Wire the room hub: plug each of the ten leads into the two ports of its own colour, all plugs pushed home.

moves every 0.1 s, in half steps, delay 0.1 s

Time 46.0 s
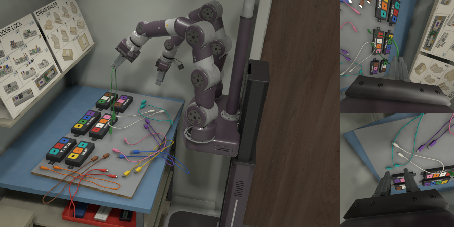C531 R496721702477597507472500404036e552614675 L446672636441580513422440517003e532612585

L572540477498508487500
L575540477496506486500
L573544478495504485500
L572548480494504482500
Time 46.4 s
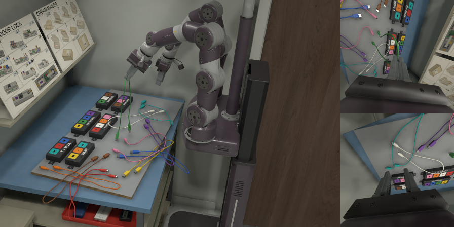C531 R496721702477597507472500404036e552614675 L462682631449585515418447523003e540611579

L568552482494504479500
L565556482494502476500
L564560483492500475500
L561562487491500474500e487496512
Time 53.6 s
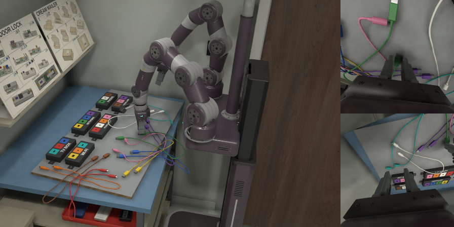C531 R496721702477597507472500404036e551613676 L475760643504600501481500598025e497642619

L497520497
L500510500
L501504498
hold
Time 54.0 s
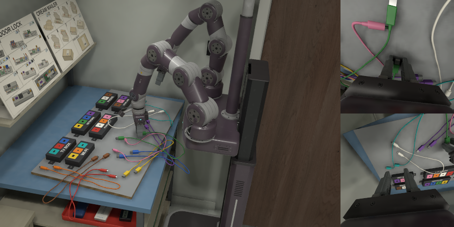C531 R496721702477597507472500404036e551613676 L474764643504600501481500598025e495645620

hold
L501504498501502498475
hold
hold
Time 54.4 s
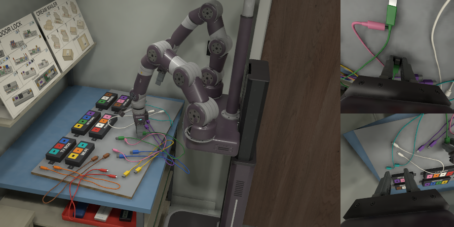C531 R496721702477597507472500404036e551613676 L474764643504600501481500598014e495645620

hold
hold
hold
R499500486498514493500 L501482498500498500505
R495502472493528486500 L501462498500496497500
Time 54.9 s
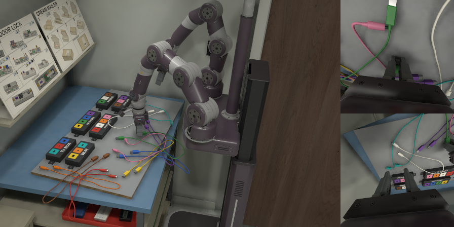C531 R496721702477597507471500404036e551613676 L474764643504600501481500598015e495645620

R494500466493534484500 L503446497502484494500
R497500466492532485500 L506444492503472490500
R497500466490532487500 L506454492502468488500
R496502465489534485500 L505470494502466488500
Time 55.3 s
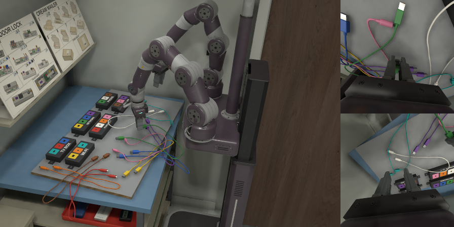C531 R495721695491599505448500414036e547614676 L474753642509600504467499594015e498638616

R496502465489532485500 L507478495505466488500
R496502465488532487500 L505480494506468490500
R496500465486532488500 L505480494506468490500
R494500464485532490500 L505478494506466490500
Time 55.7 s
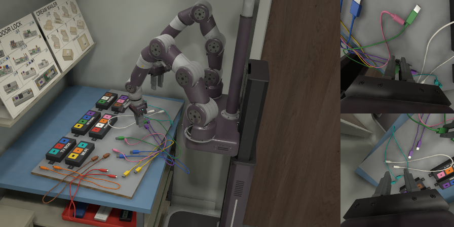C531 R493722688503600498428501430036e541615676 L475748641515598510444500583015e498635611

R494500464485532490500 L505478494508466491500
R494500464484532491500 L505480494509466492500
R494500464484532491500 L504480495508466494500
R494500464484532491500 L504478495508466494500
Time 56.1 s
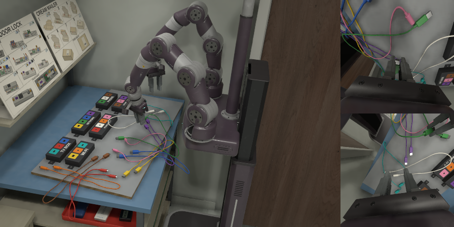C531 R492722680509599486413500450036e536616677 L476744640518596521424500565015e498632606

R493500462484532494500 L504478495509466492500
R491500464483532496500 L502480494509468492500
R491500464481532497500 L501484496510474495500
R490498465481532497500 L503488497507480498500
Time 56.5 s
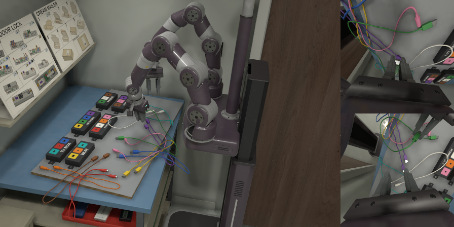C531 R490722672508595471404500473036e533617677 L476740639516594532410500544015e501629602

R490498465481532497500 L501492498504488498500
R489498464483532499500
R489498464482532500500 L503498500
R489498464480532502500
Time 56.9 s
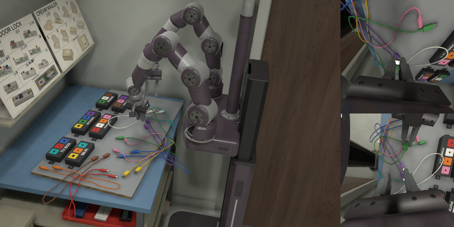C531 R487722664501591458400500498036e531618678 L476739639514592535407500537015e502628600

R490498465482532503500
R487498466483532504500
R486502464482532506500 L501498498
R484506460482530506500
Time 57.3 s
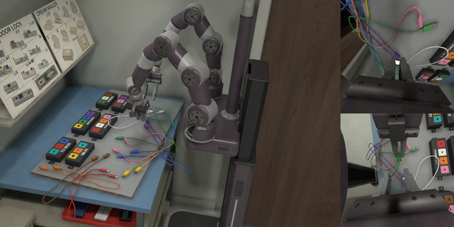C531 R484723656488584447403500523036e532618677 L476738639514592535407500537015e502628600

R486516461486522504500
R487524466492514504500
R493518478
R499506492500502503500
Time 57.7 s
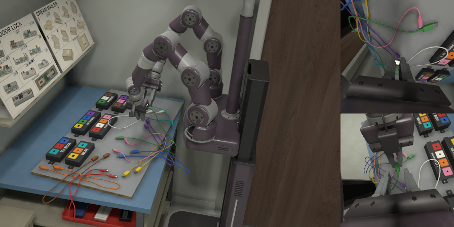C531 R480727649478579443407501537036e529621676 L476738639514592535407500537015e502628600

hold
R503498500
hold
hold
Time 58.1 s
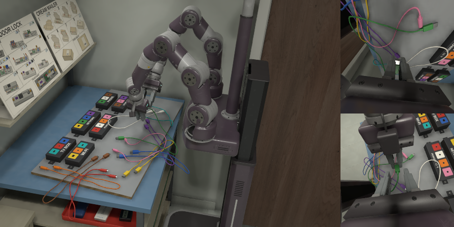C531 R480727648477579443407500538036e529622676 L476738639514592535407500537015e502628600

R500520494501500498491 L501500498500500500490
R499538489503498497500
R497544485503498497500
R497540485
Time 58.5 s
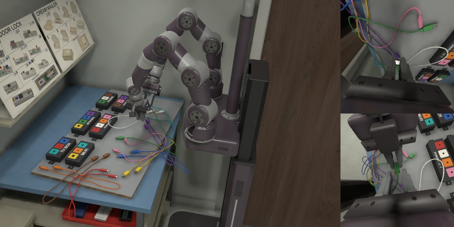C531 R480733647479580444407501537027e525624676 L476739639514593535407500537015e502628600

R499524489501500498500
R501508493
hold
R501500498 L503498500
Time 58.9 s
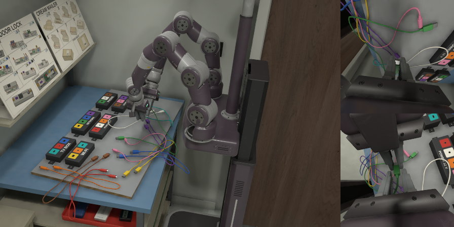C531 R479738645480581445407502537027e520628675 L476739639514592535407500537015e502628600

R501500498500500500473
hold
hold
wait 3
R503498500500500500505 L500498500500498500514
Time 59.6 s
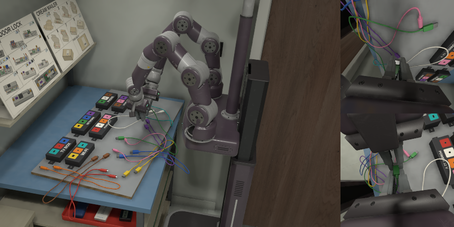C531 R479738645480581445407502537015e520628674 L476738639515592535407500538015e502628600

hold
hold
hold
R500498500 L501492493
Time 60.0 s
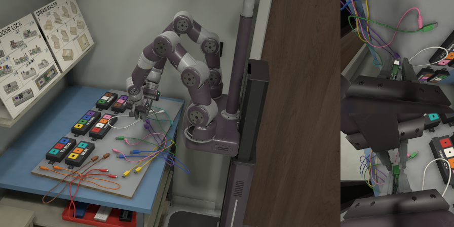C531 R479738645480581445407502537015e520628674 L476738639514592535407500537029e502628600

L496478480
L490466463499494502500
L486458446499482502500
R500498503502496501500 L488462440497470500500
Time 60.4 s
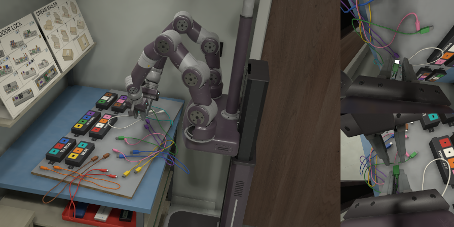C531 R479738645480581444407502537015e520628675 L475734635513593535406500535029e504625596

R494498510506492500500 L493474447497464500500
R485500521511484496500 L494486455497464500507
R474500533517476496500 L495492459496464499500
R469500542520472496500 L497494461494462500500
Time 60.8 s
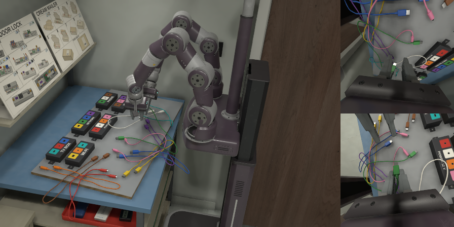C531 R477738647485583447405502530015e518628675 L472728623504593537401500511030e510620588

R469500542521472497500 L498492462494462500500
R469500542523472498500 L500492460496462499500
R469500542523472498500 L500492460497464500500
R468500541523470501500 L500492460497464500500
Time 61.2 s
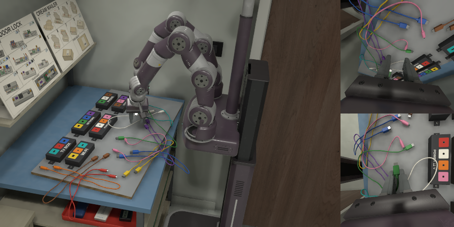C531 R470738657498591458400501509015e512629676 L471727615494594533402500482036e515617585

R467498542521470503500 L500494460496462499500
R468498544521472503500 L500494460496462499500
R465498544521472503500 L500492460496464499500
R465498541522470505500 L500492460497464497500
